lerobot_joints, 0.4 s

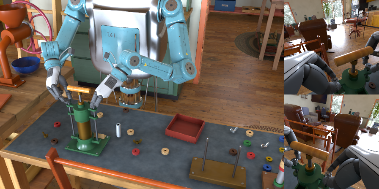R joints 36 16 -26 106 32 -77 46, 538 -66 227, 0 53 -85, 100 1 1, 5, tips 15 32 124, 16 60 125, 7 44 66. L joints 42 22 -38 105 34 -72 58, 537 49 226, 0 -53 -85, -100 -1 0, 5, tips 15 -31 124, 16 -59 126, 7 -44 65. Torso joints 347. Base. Camera 1319 493 788, -82 -26 -51, -30 95 0
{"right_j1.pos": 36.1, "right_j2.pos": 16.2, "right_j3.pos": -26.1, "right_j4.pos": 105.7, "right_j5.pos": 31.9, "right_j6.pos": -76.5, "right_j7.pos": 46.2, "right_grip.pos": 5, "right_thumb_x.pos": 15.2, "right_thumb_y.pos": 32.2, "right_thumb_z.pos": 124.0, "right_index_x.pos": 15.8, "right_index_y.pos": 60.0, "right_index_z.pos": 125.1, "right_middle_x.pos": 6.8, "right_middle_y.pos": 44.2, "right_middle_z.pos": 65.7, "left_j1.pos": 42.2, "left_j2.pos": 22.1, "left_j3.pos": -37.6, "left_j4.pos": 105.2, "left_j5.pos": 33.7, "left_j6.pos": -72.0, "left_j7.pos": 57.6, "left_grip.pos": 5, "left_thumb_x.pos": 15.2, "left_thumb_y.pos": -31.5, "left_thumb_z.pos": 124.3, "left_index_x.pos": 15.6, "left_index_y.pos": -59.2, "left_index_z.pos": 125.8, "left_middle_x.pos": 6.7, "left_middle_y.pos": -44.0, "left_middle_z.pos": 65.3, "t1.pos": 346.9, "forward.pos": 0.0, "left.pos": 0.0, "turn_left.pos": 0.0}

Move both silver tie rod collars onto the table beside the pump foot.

{"right_j1.pos": 36.4, "right_j2.pos": 19.3, "right_j3.pos": -22.9, "right_j4.pos": 108.5, "right_j5.pos": 35.9, "right_j6.pos": -79.2, "right_j7.pos": 45.3, "right_grip.pos": 0, "right_thumb_x.pos": 16.2, "right_thumb_y.pos": 41.4, "right_thumb_z.pos": 121.7, "right_index_x.pos": 17.3, "right_index_y.pos": 50.1, "right_index_z.pos": 122.0, "right_middle_x.pos": 6.9, "right_middle_y.pos": 45.3, "right_middle_z.pos": 62.4, "left_j1.pos": 42.4, "left_j2.pos": 25.7, "left_j3.pos": -34.6, "left_j4.pos": 107.8, "left_j5.pos": 37.9, "left_j6.pos": -73.7, "left_j7.pos": 56.2, "left_grip.pos": 0, "left_thumb_x.pos": 16.2, "left_thumb_y.pos": -42.4, "left_thumb_z.pos": 121.2, "left_index_x.pos": 17.4, "left_index_y.pos": -47.5, "left_index_z.pos": 122.0, "left_middle_x.pos": 6.7, "left_middle_y.pos": -45.0, "left_middle_z.pos": 63.0, "t1.pos": 347.0, "forward.pos": 0.2, "left.pos": 0.0, "turn_left.pos": 0.0}
